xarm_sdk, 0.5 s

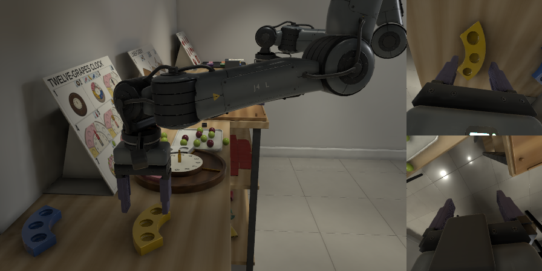R 300 -250 123, 0 0 -100, 0 -100 0, 94. L 403 431 57, 0 0 -100, 97 26 0, 66. Base. Camera 107 951 403, 31 -89 -33, -95 -33 0
right.set_servo_cartesian([299.7, -250.2, 123.0, -180.0, 0.0, 0.0])
right.set_gripper_position(850)
left.set_servo_cartesian([402.9, 430.7, 57.3, 179.9, -0.1, 105.1])
left.set_gripper_position(601)
base.move(0.0, 0.0, 0.0)

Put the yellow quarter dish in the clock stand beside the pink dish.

right.set_servo_cartesian([299.8, -249.9, 122.9, -180.0, 0.0, 0.0])
left.set_servo_cartesian([403.0, 431.8, 47.5, 179.9, -0.2, 105.1])
